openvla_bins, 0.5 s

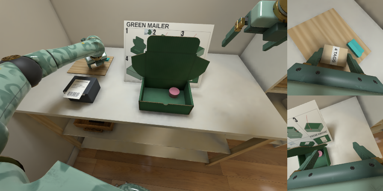R 320 -161 367, 10 17 98, 98 16 -13, 110. L -298 -200 740, -34 14 93, 82 -44 37, 75. Base. Camera 474, 0 -63 -77

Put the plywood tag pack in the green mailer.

128 128 128 128 128 128 255 154 125 58 132 138 139 150 128 128 128
